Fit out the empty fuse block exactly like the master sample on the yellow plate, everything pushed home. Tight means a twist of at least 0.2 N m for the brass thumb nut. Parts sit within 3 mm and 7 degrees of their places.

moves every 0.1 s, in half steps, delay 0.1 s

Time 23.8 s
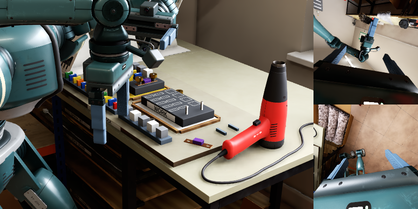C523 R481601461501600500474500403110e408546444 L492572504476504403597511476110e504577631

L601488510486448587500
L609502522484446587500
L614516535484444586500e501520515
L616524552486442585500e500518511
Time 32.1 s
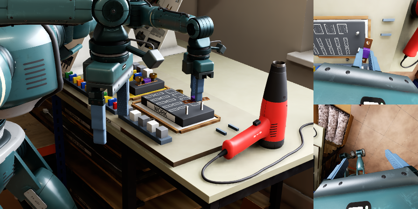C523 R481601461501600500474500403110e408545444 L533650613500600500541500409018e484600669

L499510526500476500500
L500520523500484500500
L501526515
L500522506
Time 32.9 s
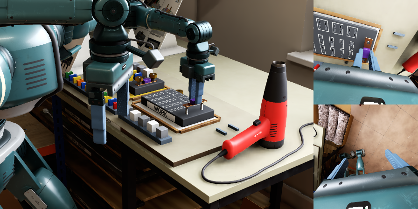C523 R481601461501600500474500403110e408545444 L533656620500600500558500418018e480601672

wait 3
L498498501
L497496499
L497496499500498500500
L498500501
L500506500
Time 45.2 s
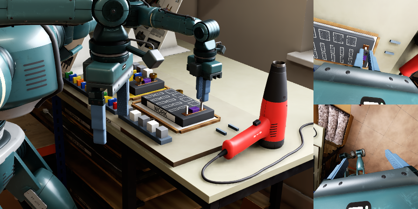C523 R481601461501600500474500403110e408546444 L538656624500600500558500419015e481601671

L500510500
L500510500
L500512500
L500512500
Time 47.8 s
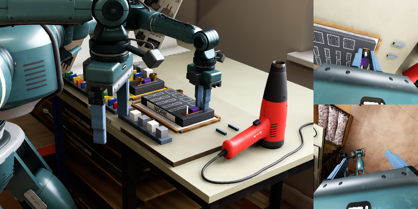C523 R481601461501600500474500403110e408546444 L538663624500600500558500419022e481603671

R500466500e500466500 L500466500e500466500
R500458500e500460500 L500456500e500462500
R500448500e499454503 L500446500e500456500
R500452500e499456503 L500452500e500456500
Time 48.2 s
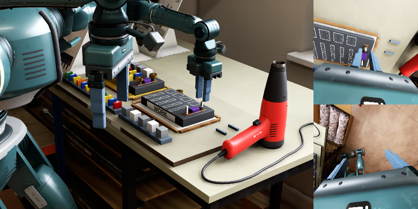C523 R481593461501600500474500403110e408539444 L538654624500600500558500419022e481596671

R500460500e500462500 L500460500e500460500
R500462500e500462500 L500462500e500462500
R500462500e500462500 L500462500e500462500
R500462500e500462500 L500464500e500462500
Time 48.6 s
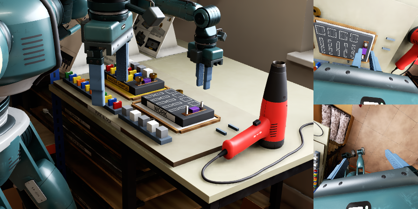C523 R481582461501600500474500403110e408528444 L538643624500600500558500419022e481584671

R500462500e500462500 L500462500e500462500
R500464500e500462500 L500462500e500462500
R500464500e502464499 L500464500e500464500
R500462500e500462500 L500462500e500462500
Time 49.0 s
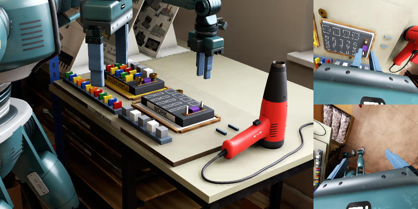C523 R481573461501600500474500403110e408519444 L538635624500600500558500419022e481576671

R500464500e500462500 L500464500e500462500
R500464500e500462500 L500464500e500462500
R500464500e502462499 L500464500e500462500
R500466500e501462497 L500468500e500462500
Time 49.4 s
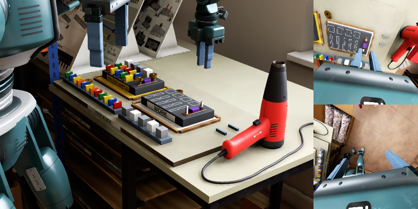C523 R481566461501600500474500403110e408513444 L538628624500600500558500419022e481570671

R500476500e501468497 L500478500e500468500
L500490500
hold
hold
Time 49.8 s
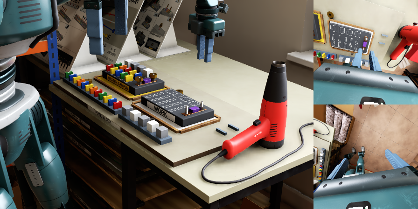C523 R481562461501600500474500403110e408506444 L538624624500600500558500419022e482563671

hold
R500498500
L500500500500500500504
L491504499
L480512497
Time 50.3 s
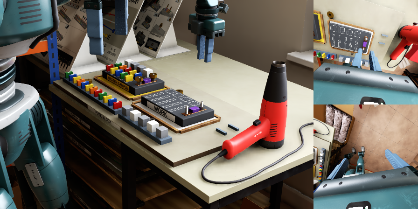C523 R481562461501600500474500403110e408507444 L538624624500600500558500419022e481564672

L457524493
L439534491
L425542488
L418548487
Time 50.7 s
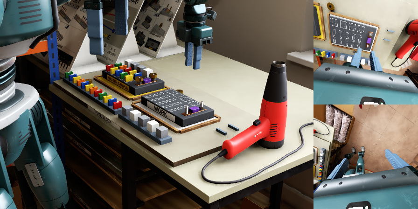C523 R481562461501600500474500403110e408507444 L525631622501600501558500419026e476565676

L416550487498500501500
L418550489
L425558488
L436566488
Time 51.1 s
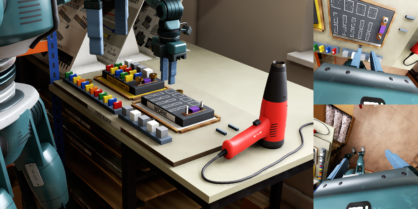C523 R481562461501600500474500403110e408507444 L508643619501600500558500419026e470566679

L450574492
L465576492
L479570495e515520488
L489556500e515514488
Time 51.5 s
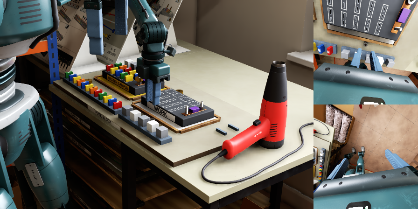C523 R481562461501600500474500403110e408507444 L499659617500600500558500419026e471571677

L496538500
L498522501
L500510500
hold
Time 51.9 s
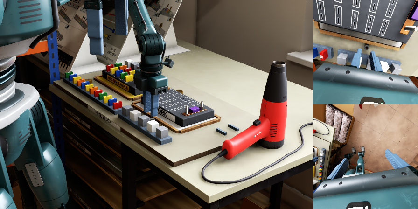C523 R481562461501600500474500403110e408507444 L499665617500600500558500419026e473573676

hold
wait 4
L504508499
L506516500
L504522499
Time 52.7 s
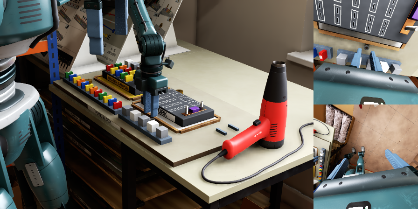C523 R481562461501600500474500403110e408507444 L499667617500600500558500419026e474574675

L500526500
L500520500
L500512500
hold
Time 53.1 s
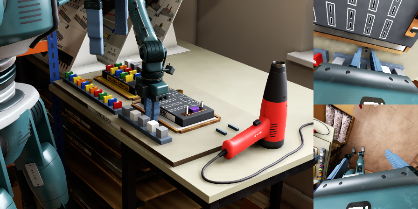C523 R481562461501600500474500403110e408507444 L500671617500600500558500419026e475576674

hold
L500500500500500500474
hold
hold
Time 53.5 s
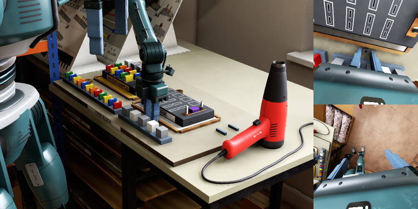C523 R481562461501600500474500403110e408507444 L499672617500600500558500419022e475576674

hold
hold
hold
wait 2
L500486500
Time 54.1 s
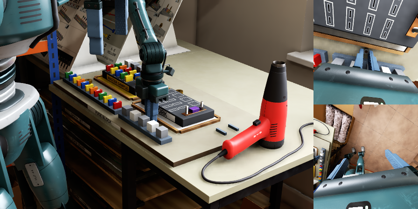C523 R481562461501600500474500403110e408507444 L499672617500600500558500419015e475576674

L502466499
L504438500
L511420500
L537420496
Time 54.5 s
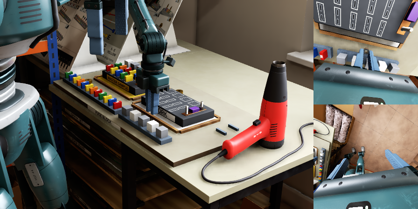C523 R481562461501600500474500403110e408506444 L501659617501600500558499419015e472571677

L564434494
L585464493
L593490490e546508465
L578510491e543508466
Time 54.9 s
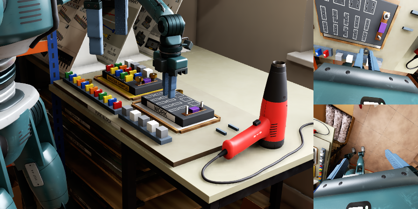C523 R481562461501600500474500403110e408506444 L517650616500600500558500419015e478570673

L555522494
L529524497
L508520499
L500512500
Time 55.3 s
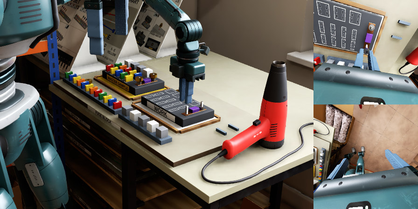C523 R481562461501600500474500403110e408507444 L525655615500600500558500419015e482572669

hold
L500502500
hold
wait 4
L502504499
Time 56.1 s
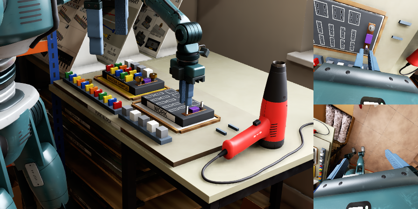C523 R481562461501600500474500403110e408507444 L525655615500600500558500419015e482573669

L502508499
L500510500
L500510500
L500512500
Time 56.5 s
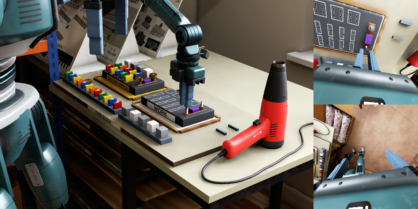C523 R481562461501600500474500403110e408507444 L525657615500600500558500419015e483573668

L500512500
L500510500
L500510500
L500510500
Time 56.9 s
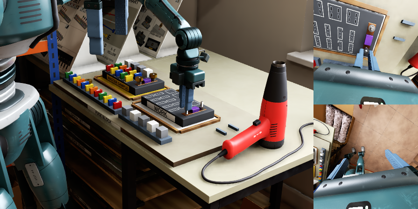C523 R481562461501600500474500403110e408507444 L525660614500600500558500419015e483574668

L500512500
L500512500
L500510500
L500510500
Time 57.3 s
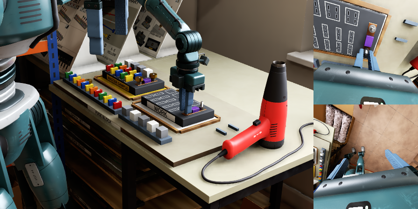C523 R481562461501600500474500403110e408507444 L525662615500600500558500419015e483575667

L500508500
hold
hold
L500500500
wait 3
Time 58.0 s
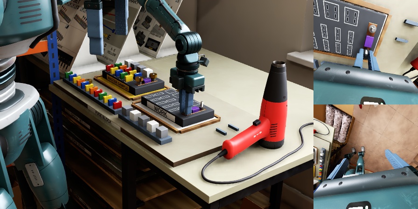C523 R481562461501600500474500403110e408507444 L525663615500600500558500419015e484576667

L500500500500500500510
L500500500500500500507
hold
L500490500
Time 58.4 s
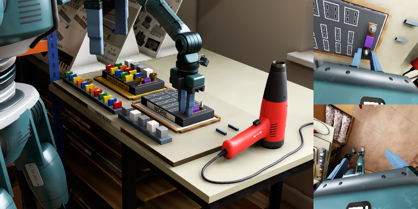C523 R481562461501600500474500403110e408507444 L525663615500600500558500419022e484576667

L501474502
L501448513
L500424528500502500514
L497430555
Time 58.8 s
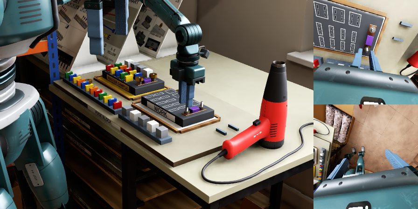C523 R481562461501600500474500403110e408507444 L525652618501600500558500418025e480571671

L498450582
L498474600
L496492607
L497500608
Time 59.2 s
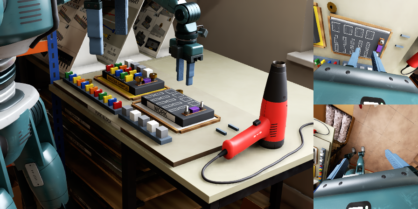C523 R481562461501600500474500403110e408507444 L525645638501600500557500418036e468565680

L498502610
L497508608
L496514607500498500500
L497536593
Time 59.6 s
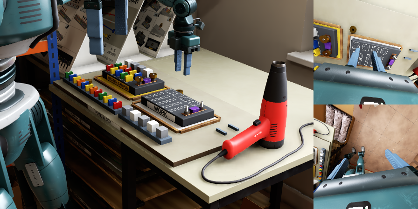C523 R481562461501600500474500403110e408507444 L524646663500600500558500418036e459561684

L497560574
L497570548
L499566526
L499550509500500500500
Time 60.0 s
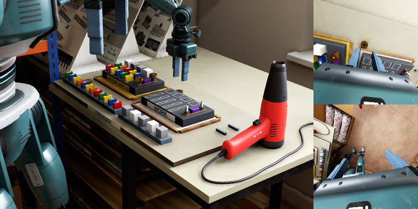C523 R481562461501600500474500403110e408507444 L524658674500600500558500419036e461563684

L499532503
L500516500
hold
hold
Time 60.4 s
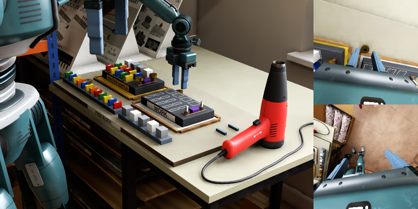C523 R481562461501600500474500403110e408507444 L524664675500600500558500419036e464566682

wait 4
L500508500
L499518503
L499526503e512506493
L500528500e516506492
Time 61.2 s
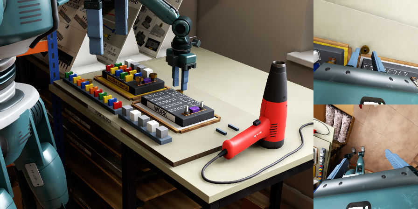C523 R481562461501600500474500403110e408506444 L523667675500600500558500419036e465567681

L502520499
L500512500
L498506501
hold
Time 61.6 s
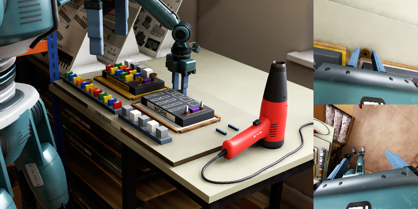C523 R481562461501600500474500403110e408507444 L523671675500600500558500419036e467568681

hold
L500500500500500500464
hold
hold
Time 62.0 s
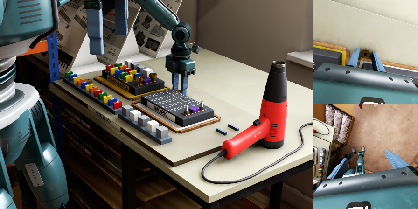C523 R481562461501600500474500403110e408507444 L523671675500600500558500419027e467568681

hold
hold
hold
L500484500
L501466497
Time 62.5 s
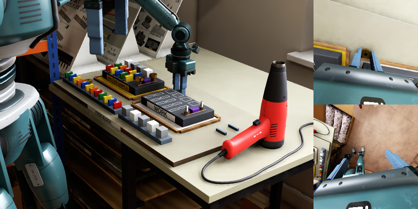C523 R481562461501600500474500403110e408507444 L523670675500600500558500419026e466568681

L505440490
L508420476
L516422453
L523436427
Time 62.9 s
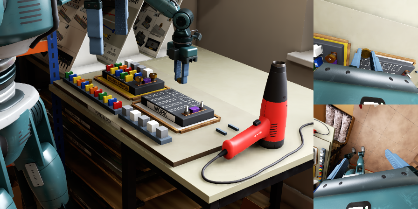C523 R481562461501600500474500403110e408507444 L525655669501600500558499419026e462563683

L527464410
L530484400
L531494398
L531500398
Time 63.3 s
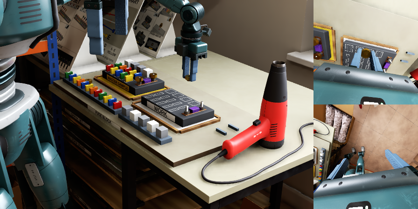C523 R481562461501600500474500403110e408507444 L532649648500600500558500419026e470566679

L529500399500502500500
L527502404e556512457
L522512425e550514457
L518520446
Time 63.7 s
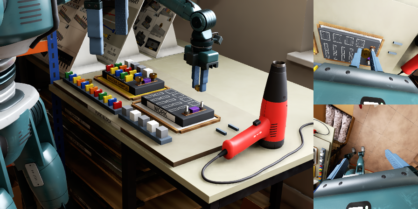C523 R481562461501600500474500403110e408506444 L538651627500600500557500418026e482570669

L507524474
L503522490
hold
L498504501
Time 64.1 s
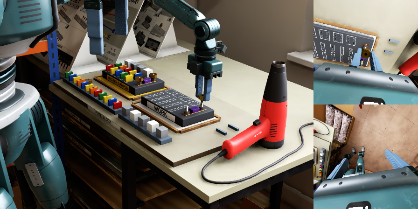C523 R481562461501600500474500403110e408506444 L539655624500600499558500418026e485573667

hold
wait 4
L500500500
L501504502
L499508503
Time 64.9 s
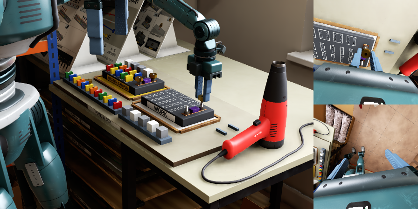C523 R481562461501600500474500403110e408506444 L539655624500600499558500418026e485573667

L498510501
L500510500502500499500
L500510500
L500512500
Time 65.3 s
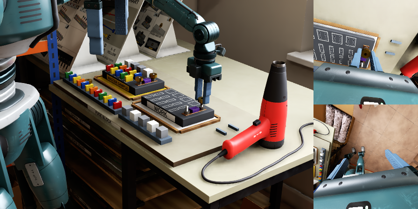C523 R481562461501600500474500403110e408506444 L539658624500600500557500418026e485574666

L500512500
L500508500
hold
hold
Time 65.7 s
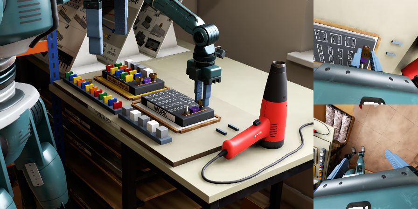C523 R481562461501600500474500403110e408506444 L538659624500600500558500418026e485574666

L500504500498542501500
L500504500498586501500
L500504500500600500500e504494499
L500504500500600500500
